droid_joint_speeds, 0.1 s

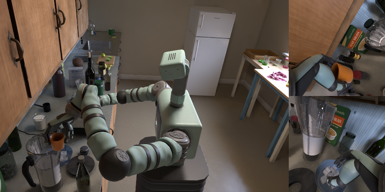R joints 50 40 -41 78 91 -64 35, 567 -120 155, -15 38 -91, 92 38 0, 38, tips 13 14 104, 18 65 105, 4 64 105. L joints 97 66 -61 110 121 -142 118, 472 245 464, 3 34 -94, -97 -23 -12, 42, tips 13 -12 104, 18 -67 105, 4 -66 105. Torso joints 411. Base. Camera 215 881 1036, -6 -86 -50, -100 3 7

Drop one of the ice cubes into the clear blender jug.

[0.22, -0.68, -0.11, -1.08, -0.06, 0.23, -0.86, 0.53, 0.000, 0.000, 0.000, 0.000, 0.000, 0.000, 0.000, 0.000, 0.000, 0.01, 0.00, 0.00, 0.01, 0.01, 0.00, 0.01, 0.66, 0.000, 0.000, 0.000, 0.000, 0.000, 0.000, 0.000, 0.000, 0.000, 0.000, 0.000, 0.000, 0.00]
